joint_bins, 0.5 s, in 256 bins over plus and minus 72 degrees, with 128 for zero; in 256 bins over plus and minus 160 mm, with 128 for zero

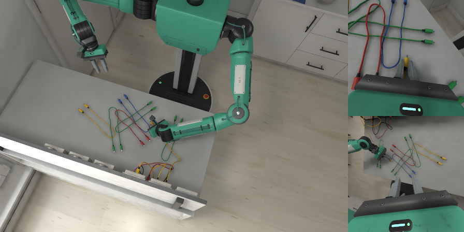R joints 108 88 -92 131 104 -75 29, 439 -337 344, 28 35 -90, 30 -92 -26, 31. L joints 70 18 -102 79 116 -56 -82, 513 -57 16, -39 -51 -77, -79 61 0, 12. Torso joints 727. Base. Camera 1031 149 1468, -39 -7 -92, -30 95 6

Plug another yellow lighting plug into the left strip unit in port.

128 128 128 128 128 128 128 72 134 136 127 140 128 134 140 0 128 128 128 128
